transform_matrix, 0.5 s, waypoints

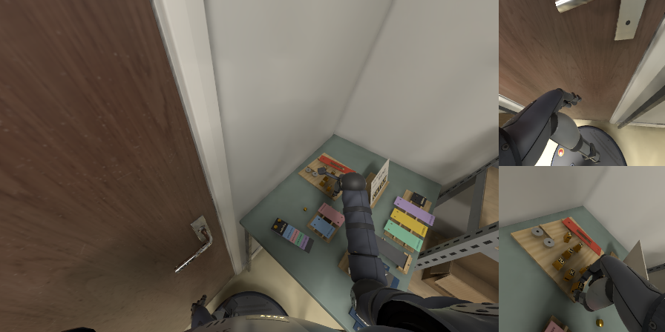R 530 -415 38, 0 0 -100, 78 -63 0, 3, tips 15 34 123, 16 60 125, 6 44 72, -10 41 63, -21 39 57. L 166 87 -5, 29 -31 -91, -40 -90 18, 96, tips 15 12 123, 21 -106 124, 4 -106 125, -13 -107 122, -28 -104 102. Base. Camera 129 -5 695, 66 -4 -75, -7 -100 0
right matrix: 0.629 0.778 0.000 0.530 0.778 -0.629 0.002 -0.415 0.002 -0.001 -1.000 0.038; gripper: 0.003; thumb: 0.015 0.034 0.123; index: 0.016 0.060 0.125; middle: 0.006 0.044 0.072; ring: -0.010 0.041 0.063; little: -0.021 0.039 0.057
left matrix: 0.871 -0.396 0.292 0.166 -0.307 -0.901 -0.306 0.087 0.384 0.177 -0.906 -0.005; gripper: 0.096; thumb: 0.015 0.012 0.123; index: 0.021 -0.106 0.124; middle: 0.004 -0.106 0.125; ring: -0.013 -0.107 0.122; little: -0.028 -0.104 0.102
base: 0.000 0.000 0.000

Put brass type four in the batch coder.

right matrix: 0.273 0.960 -0.056 0.482 0.962 -0.272 0.018 -0.414 0.002 -0.059 -0.998 0.093; gripper: 0.000; thumb: 0.017 0.052 0.117; index: 0.019 0.043 0.119; middle: 0.006 0.044 0.067; ring: -0.010 0.041 0.059; little: -0.021 0.040 0.053
